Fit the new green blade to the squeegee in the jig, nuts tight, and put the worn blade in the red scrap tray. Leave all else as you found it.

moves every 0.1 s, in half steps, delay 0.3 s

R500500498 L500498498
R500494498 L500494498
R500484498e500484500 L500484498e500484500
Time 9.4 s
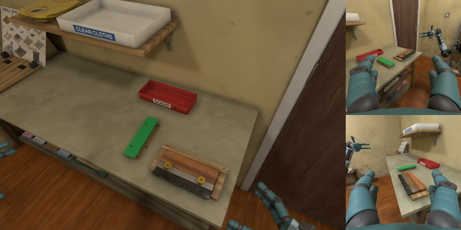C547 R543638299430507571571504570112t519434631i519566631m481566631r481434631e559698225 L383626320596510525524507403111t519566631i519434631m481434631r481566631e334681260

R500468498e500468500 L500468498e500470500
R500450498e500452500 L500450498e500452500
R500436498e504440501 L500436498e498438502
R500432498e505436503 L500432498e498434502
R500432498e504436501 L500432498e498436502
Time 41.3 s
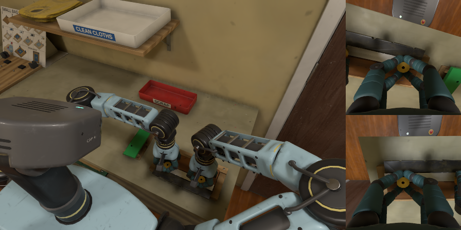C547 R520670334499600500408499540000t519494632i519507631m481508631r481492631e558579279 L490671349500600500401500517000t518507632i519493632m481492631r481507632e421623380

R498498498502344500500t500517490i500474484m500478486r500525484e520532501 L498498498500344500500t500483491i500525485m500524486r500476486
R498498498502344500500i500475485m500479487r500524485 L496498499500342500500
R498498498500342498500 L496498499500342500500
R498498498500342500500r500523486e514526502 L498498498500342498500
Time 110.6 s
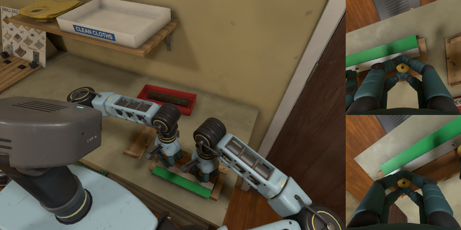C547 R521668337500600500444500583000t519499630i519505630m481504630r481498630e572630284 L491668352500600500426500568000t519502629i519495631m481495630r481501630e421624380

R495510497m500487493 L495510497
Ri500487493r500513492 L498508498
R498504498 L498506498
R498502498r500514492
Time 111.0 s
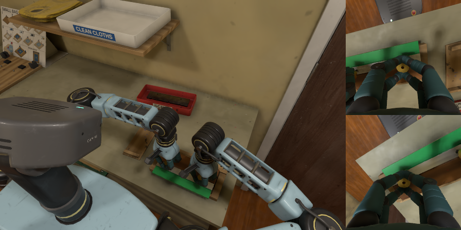C547 R520669335500600500441500581000t519498630i519505630m481504630r481498630e572631282 L490669350499600500423500564000t519502629i519495631m481495630r481501630e421624380

Ri500485492
Rt499509495m500486492r500515491
Rm500487493r500515492
Rt499510494i500483490m500485491r500517490
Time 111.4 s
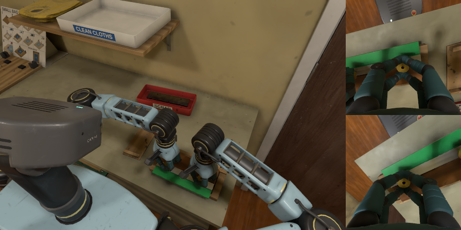C547 R520670335500600500441500581000t519498630i519505630m481504630r481498630e572631282 L490670350499600500423500564000t519502629i519495632m481495630r481501630e421625380

Rt500511494i500482490m500483491r500518489
Rt500512494i500481489m500482490r500520488
Rt499513492i500479487m500480488r500521486
Rt499513493
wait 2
R498498500500514500500 L498500498500514500500
R498500500500534500500 L498500498500534500500
R498500500500562500500 L498500498500562500500
R498500500500588500500t499511494i500482490m500483491r500518490 L498500498500590500500
R498498500500614500500t499510495i500484491m500485492r500516491 L498500498500616500500
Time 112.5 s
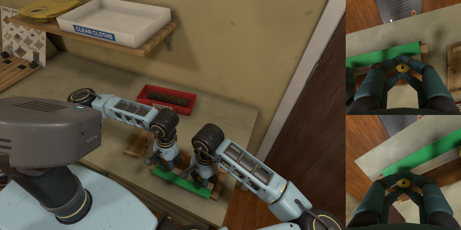C547 R520670335500600500442500581000t519498630i519505630m481504630r481498630e572631282 L490670350499600500424500565000t519502629i519495632m481495630r481502630e421625380

R498500500500634500500t499512494i500482490m500483490r500518489 L498500498500636500500
R498500500500646500500t499513492i500480488m500481488r500520487e498498502 L498500498500648500500
R498500498500650500500t499514492i500479487m500480488r500521486 L498500498500654500500
R498500498500652500500 L496502499500656500500
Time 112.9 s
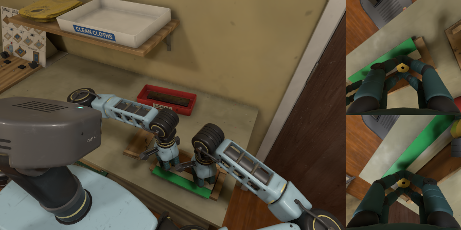C547 R520670335499600500479500598000t519498630i519505630m481504630r481498630e572631282 L490670350500600500456500590000t519501629i519494632m481496630r481502631e421625380

R498498498500654500500 L496500499500656500500
R498498500500654498500 L496500499502656500500
R498498500500654498500 L496500499502656502500
R498500498500654498500e501496504 L496500499502656500500
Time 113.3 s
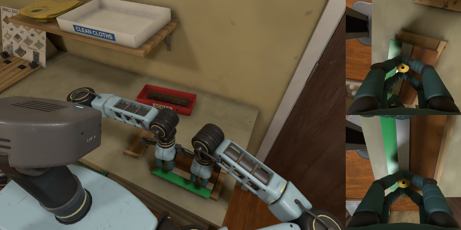C547 R520671335499600500555500584000t519497630i519505630m481504630r481498630e572631281 L491670350500600500534500594000t519501629i519494632m481496630r481502631e421624380

R498500498500654500500 L496500501500656502500
R498498498500654500500 L494500501500658500500i500527484
R498498498500654500500 L494500501500658500500
R498500498500654500500i500480488 L494500501502656500500
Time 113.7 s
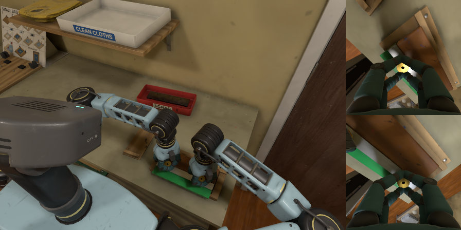C547 R520671335500600500599500516000t519497630i519505630m481504630r481498630e572631282 L491670349500600500593500537000t519501629i519493632m481496629r481503631e421624380

R498500498500654500500 L496500501502656500500
R498500498500654500500 L496500501502656500500r500476485
R498500498500654500500 L496500501500656500500
R498498498498654500500 L496500501500656500500
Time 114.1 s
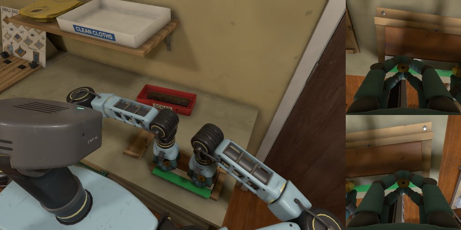C547 R520671335500600500578500438000t519497630i519504630m481504630r481498630e572631282 L490670349500600500590500456000t519501629i519492633m481496629r481504632e421624380

R498498498498654500500e500494502 L498500500500656500500
R498500498498654500500 L498500500500656500500i500528483
R498500498500654498500 L498500500500656500500
R498500498500654498500r500521487 L498500500500656500500
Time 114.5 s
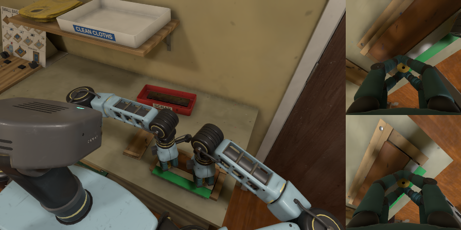C547 R520671335500600500507500400000t519497630i519505630m481504630r481498630e572632282 L490671349500600500527500404000t519500628i519493633m481496629r481506632e421623380

R498498498500654500500 L498500500500656500500
R498498498500654500500 L498500500500656500500
R498498498500654500500t499516492 L498500500500656500500
R498500498500654500500 L496500501500656500500
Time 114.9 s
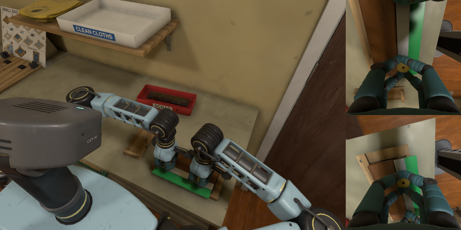C547 R520671335500600500431500428000t519497630i519505630m481504630r481498630e572631282 L490671349500600500446500416000t519500628i519492633m481496629r481506632e421623380

R498500498500646500500 L496500501500648500500
R498500498500608500500 L498500500500610500500
Rt500514492 Lt499489495
R498498500500528500500 L498500500500528500500
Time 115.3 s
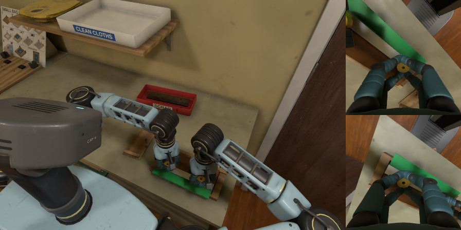C547 R520671335500600500400500502000t519497630i519505630m481504630r481498630e572632282 L490671349500600500401500484000t519500628i519493633m481496629r481506632e421623380

hold
Rt499514492 Li500529482
hold
R498500500500498500500t499511494i500483491m500484491r500518490 L498500500500498500500i500529482m500519489
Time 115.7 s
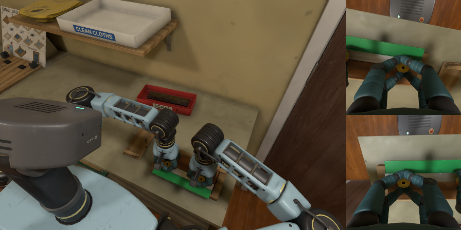C547 R520671335500600500412500547000t519498630i519505630m481504630r481498630e572632282 L490671349500600500405500531000t519500628i519492634m481496629r481506632e421623380

R498498500500490500500t499506496i500488493m500489494r500511493 L498498498500490500500t500495497i500522487m500513493r500482489
R498496500500474500500t499496499i500500498m500501499r500498498 L498498498500474500500t500506501i500507494m500500499r500497496
R498496500500434500500t499489501i500508501m500509501r500489501 L498496498500434498500t499514502i500496497m500491501r500508499
R498496498500390500500t499487502i500511502m500511502r500488502e502492500 L498496498500390498500t499514503i500493499m500490502r500508500
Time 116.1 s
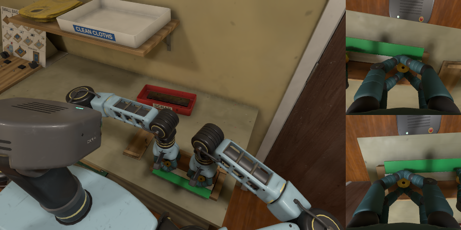C547 R520671335500600500412500548000t519498630i519505630m481504630r481498630e572632282 L490671349500600500405500532000t519499629i519491634m481496629r481506632e421623380

R498496498500358500500t499488502i500510502m500512502r500488502 L496496499500358498500t499512502i500491500r500507500
R498498498500342500500t500495501i500506501m500506501r500494501 L498498498500342500500t500505501
R498498498500336500500t500499500i500502500m500502500r500498500 L498500498500338500500t500501500i500498500
R498498498502334500500t500502500 L498500498500336500500
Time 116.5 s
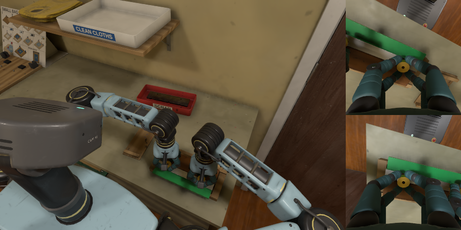C547 R520670335500600499401500512009t518487631i519512631m481512630r481488631e572632282 L490670349500600500400500495007t518512631i519488631m481488631r481512631e421623380

R498498498502334500500i500499500m500499500 L498500498500334498500
R498500498502334500500 L498498498500334498500
R498500498500334500500 L498498498500334498500
R498500498500334500500 L498500498500334500500
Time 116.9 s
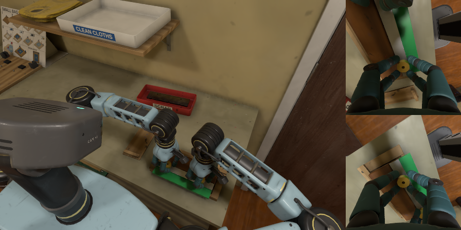C547 R520670335500600500427500431014t518485631i519515631m481515631r481485631e572631282 L490670349500600500440500420014t518515631i519485631m481486631r481515631e421623380

R498498500500334500500e500496502 L498500498500334500500
R498498500500334500500 L496500501500334500500
R498498500502334500500 L496498501500334500500
R498498498502334500500 L498498500500334498500e502506498
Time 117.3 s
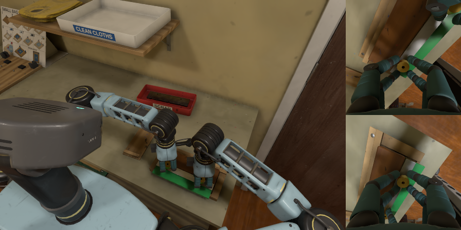C547 R520670335500600500508500400013t518485631i519515631m481515631r481485631e572632282 L490670349500600500525500403013t518515631i519485631m481486631r481515631e421623380

R498498498502334500500 L498498498500334500500
R498500498500334500500 L498500498500334500500
R498500498500334500500 L498500498500334500500
R498500498500334500500 L498500498502334500500
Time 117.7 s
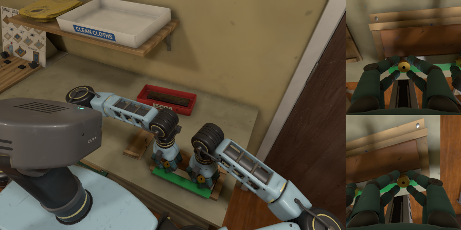C547 R520670335500600500583500444013t518485631i519515631m481515631r481485631e572631282 L490670349500600500591500459013t518515631i519485631m481486631r481515631e421623380

R498498498500334500500 L498498498502334500500
R498498498500334500500 L498498498500334500500
R498498500500334500500 L498498498500334498500
R498500500500334500500e502492500 L498500500500334498500
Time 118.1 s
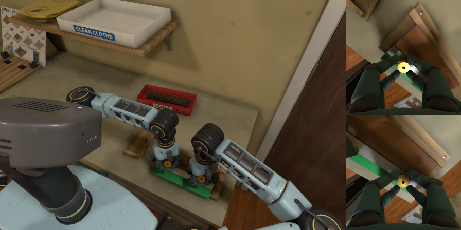C547 R520670335500600500595500530013t518485631i519515631m481515631r481485631e572631282 L490670349500600500589500545013t518515631i519485631m481486631r481515631e421623380

R498500500500334500500 L498500500500334500500
R498498498500334500500 L498500500500334500500
R498498498500334500500 L498498498500334500500
R498498498500342500500 L498498498500342498500
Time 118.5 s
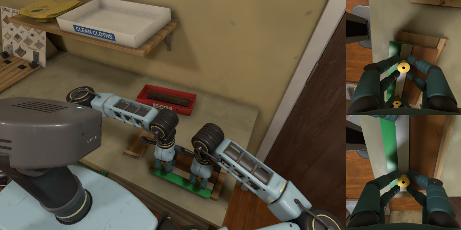C547 R520670335500600500536500593013t518485631i519515631m481515631r481485631e572631282 L490670349500600500520500598013t518515631i519485631m481486631r481515631e421623380

R498500500500384500500 L498498498500384498500
R498500500500432500500 L498500500500432498500
L498500500500470500500
R498498498
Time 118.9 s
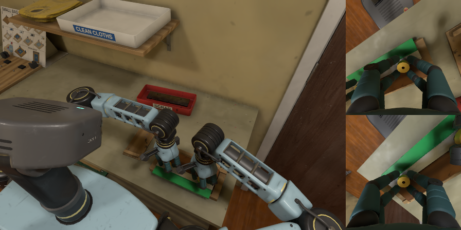C547 R520670335500600500452500588013t518485631i519515631m481515631r481485631e572631282 L490670349500600500438500578013t518515631i519485631m481486631r481515631e421623380

hold
hold
R498498498500502500500t500506500i500495500m500495500r500505500 L498498498500502500500t500495500i500505500m500506500r500496500
R496498499500506500500 L498498498500506500500
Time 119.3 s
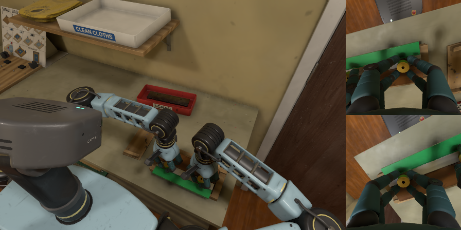C547 R520670335500600500435500576013t518485631i519515631m481515631r481485631e572631282 L490670349500600500423500564013t518515631i519485631m481486631r481515631e421623380

R498498500500510500500t500506500i500495500m500495500r500505500 L498498498500510500500t500495500i500505500m500506500r500496500
R498500500500518500500t500506500i500495500m500495500r500505500 L498500498500518500500t500495500i500505500m500506500r500495500
R498500500500538500500t500501500i500495500m500495500r500505500 L498500498500538500500t500495500i500505500m500505500
R498500498500564500500i500499500m500495500r500505500 L496500499500564500500t500495500i500505500m500501499r500495500
R498500498500598500500t500505497i500494497m500495497r500505497 L496500499500598500500m500500499r500495500
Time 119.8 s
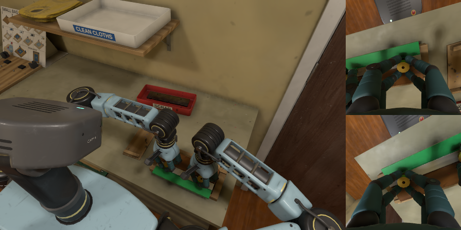C547 R520670335499600500437500578003t518491632i519510631m481511631r481489631e572631282 L490670349499600500425500566004t518510631i519489631m481491631r481511631e421623380

R498500498500626498500t500512495i500486493m500487493r500513493 L498500498500626500500t500494497i500509496m500511495r500491496
R498498498500646498500t500517491i500478487m500478487r500521487 L498498498500646500500t500488494i500518490m500520491r500483491
R498498498500654498500t500517491i500478487m500478487r500521487 L498498498500654500500t500484491i500525485m500526486r500477486
R498498500500658500500t500514493 L496498499500658500500
